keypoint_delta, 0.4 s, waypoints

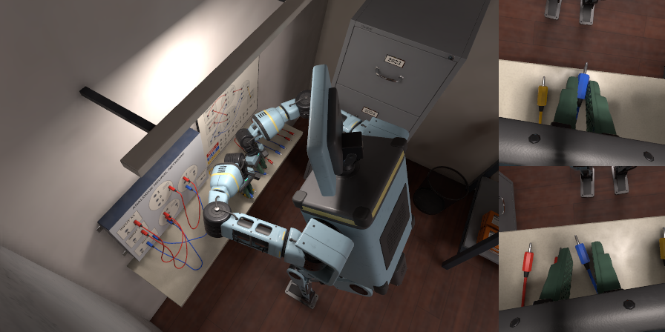R 78 1295 814, 42 89 -20, -43 0 -90, 23. L 13 1285 674, 30 92 -24, -62 0 -79, 11. Base. Camera 1346, 1 84 54, 100 -1 0

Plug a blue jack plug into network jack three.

R498536499501500510507500507 L500500500507500508493500492 B500500500
